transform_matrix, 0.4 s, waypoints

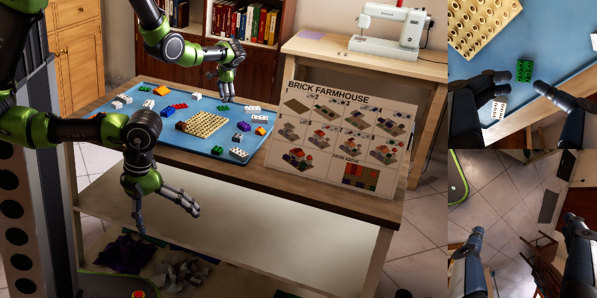R 308 -226 122, 52 -2 -86, 86 -3 52, 126, tips 0 -75 146, 12 74 147, -12 74 147. L 396 673 48, 1 0 -100, -40 92 -1, 31, tips 0 25 129, 12 -23 131, -12 -24 131. Base. Camera 440 -1108 817, -1 87 -49, 100 5 7
right matrix: 0.032 0.856 0.516 0.308 0.999 -0.026 -0.018 -0.226 -0.002 0.516 -0.856 0.122; gripper: 0.126; thumb: 0.000 -0.075 0.146; index: 0.012 0.074 0.147; middle: -0.012 0.074 0.147
left matrix: -0.918 -0.396 0.007 0.396 -0.396 0.918 -0.003 0.673 -0.005 -0.005 -1.000 0.048; gripper: 0.031; thumb: 0.000 0.025 0.129; index: 0.012 -0.023 0.131; middle: -0.012 -0.024 0.131
base: 0.000 0.000 0.000

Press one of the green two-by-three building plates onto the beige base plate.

right matrix: 0.032 0.856 0.516 0.308 0.999 -0.026 -0.018 -0.226 -0.001 0.517 -0.856 0.122
left matrix: -0.921 -0.389 0.002 0.396 -0.389 0.921 0.002 0.675 -0.002 0.001 -1.000 0.014
